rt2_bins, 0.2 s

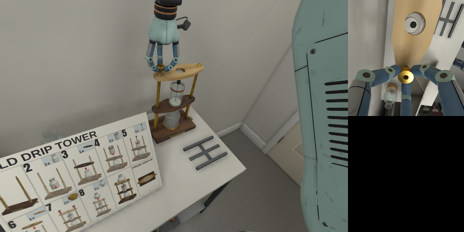R 555 -62 356, 0 0 -100, -94 33 0, 22, tips 0 -19 146, 16 9 146, -17 10 146. Base. Camera 118 194 657, 54 -43 -72, -51 -85 13

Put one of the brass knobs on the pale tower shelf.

0 128 128 125 128 128 128 241 128 129 128 129 127 129 128 128 128 128 128 128
